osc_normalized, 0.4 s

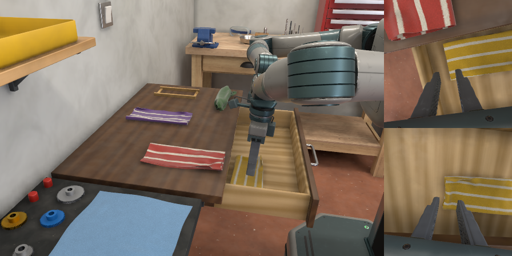R 479 2 795, 5 4 -100, 6 100 4, 34. L 481 232 794, 6 5 -100, -7 -100 -5, 30. Base. Camera 492 1058 1333, 19 -88 -45, -98 -21 1

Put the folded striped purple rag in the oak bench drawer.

[0.006, 0.001, 0.271, 0.002, 0.011, -0.217, 0.46, 0.000, 0.001, 0.279, 0.006, 0.012, -0.209, 0.47, 0.000, 0.000, 0.000]
